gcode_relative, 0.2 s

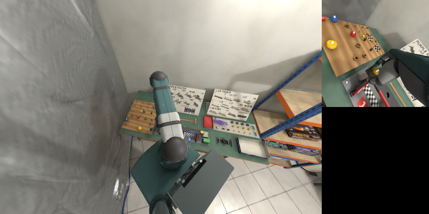R 376 -157 125, 1 -1 -100, 87 -49 1, 19, tips 16 25 124, 17 75 126, 6 43 74. Base. Camera -2 127 1053, 45 -39 -81, -65 -76 0

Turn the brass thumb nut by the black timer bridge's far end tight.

G91 G1 X0.3 Y-0.7 Z-0.8 A0.0 B0.0 C0.0 S4.8
M100 (index) -0.1 -2.1 -0.1
